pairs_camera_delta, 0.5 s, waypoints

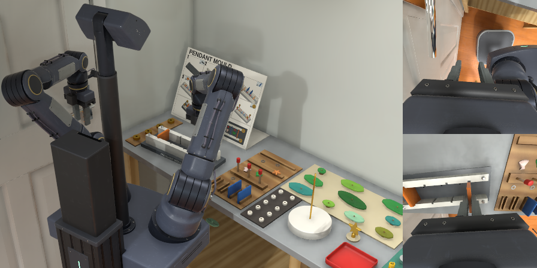R 1 15 2154, 1 86 52, 78 32 -53, 7. L -421 -52 2057, 0 86 52, 78 32 -53, 41. Camera 1236, 0 -85 -52

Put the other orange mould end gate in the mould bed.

R: position x=+1 y=+8 z=+3 rotation rx=+0.3 ry=+0.0 rz=+0.1 grip=-7 | L: position x=+0 y=+0 z=+0
